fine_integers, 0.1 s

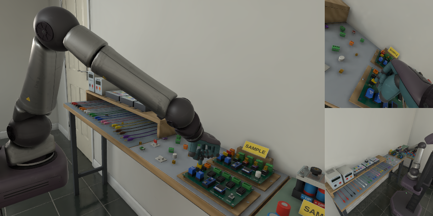R 469 -374 52, 13 0 -99, 99 0 13, 0, tips 21 44 81, 17 47 124, 6 44 74, -10 40 66, -23 39 60. Base. Camera -24 -720 375, 65 72 -24, 75 -66 6
46933,-37442,5237,21567,21565,1387,0,2093,4396,8070,1748,4679,12419,626,4402,7449,-988,4029,6626,-2266,3906,5976,0,0,0

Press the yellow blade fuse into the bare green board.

46722,-37309,4681,21629,21627,1368,0,2086,4388,8063,1737,4728,12467,629,4401,7438,-1004,3969,6615,-2217,3902,6048,2,-1,-1
